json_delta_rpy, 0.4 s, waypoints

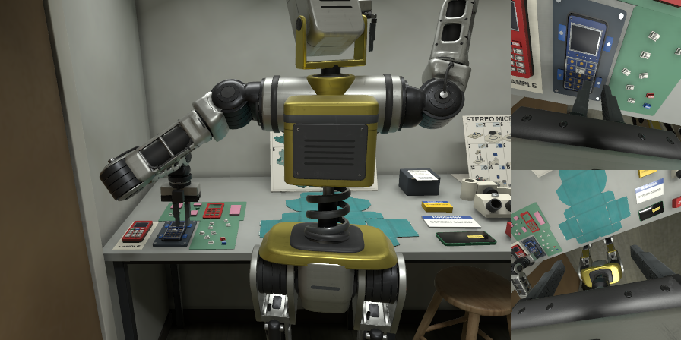R 338 -47 554, 0 0 -100, 0 -100 0, 110. L 216 436 55, -3 2 -100, 12 -99 -2, 20. Base. Camera -869 4 589, 94 17 -31, 17 -98 -3

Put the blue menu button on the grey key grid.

{"right": {"position": {"x": 0.0, "y": -0.3, "z": -0.1}}, "left": {"position": {"x": -19.0, "y": -120.7, "z": -7.2}, "rotation": {"roll": -0.8, "pitch": -1.6, "yaw": -1.3}}}
